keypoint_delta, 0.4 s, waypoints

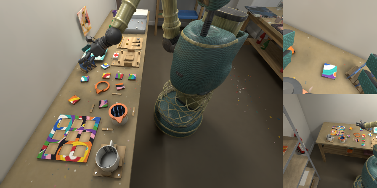R -339 471 675, -84 53 -10, -12 0 99, 112. Base. Camera 682, 0 76 65, 100 -1 0

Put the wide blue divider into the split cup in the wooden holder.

R451504567467520584576520574 B500500500
